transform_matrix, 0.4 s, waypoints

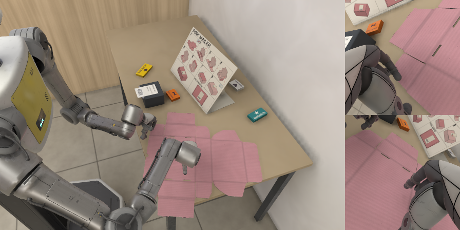R 623 -40 864, -1 -1 -100, 27 96 -1, 71, tips 9 -10 133, 16 108 136, 7 47 80, -11 43 72. L 475 148 837, -7 -10 -99, -57 -82 12, 29, tips 14 -19 123, 17 -81 124, 7 -47 80, -11 -43 72. Base. Camera 483 -653 1884, 9 65 -75, 99 -13 0
right matrix: -0.962 0.274 -0.012 0.623 0.274 0.962 -0.007 -0.040 0.009 -0.010 -1.000 0.864; gripper: 0.071; thumb: 0.009 -0.010 0.133; index: 0.016 0.108 0.136; middle: 0.007 0.047 0.080; ring: -0.011 0.043 0.072
left matrix: 0.821 -0.566 -0.073 0.475 -0.571 -0.815 -0.098 0.148 -0.004 0.122 -0.993 0.837; gripper: 0.029; thumb: 0.014 -0.019 0.123; index: 0.017 -0.081 0.124; middle: 0.007 -0.047 0.080; ring: -0.011 -0.043 0.072
base: 0.000 0.000 0.000

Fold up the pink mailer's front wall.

right matrix: -0.962 0.273 -0.002 0.624 0.273 0.962 0.000 -0.040 0.002 0.000 -1.000 0.847; gripper: 0.072; index: 0.016 0.112 0.134
left matrix: 0.820 -0.567 -0.070 0.475 -0.572 -0.815 -0.098 0.147 -0.002 0.120 -0.993 0.837; thumb: 0.014 -0.019 0.122; index: 0.017 -0.082 0.124
